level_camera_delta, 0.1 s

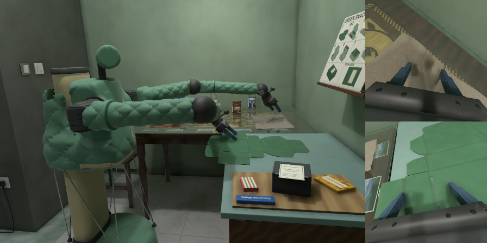R 290 445 1461, 74 66 -15, -20 0 -98, 110. L 684 387 1882, 59 79 20, 32 0 -95, 72. Base. Camera 463, -1 23 97, 100 6 0

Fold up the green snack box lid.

R500509499500500502501 L500499499 B500500500
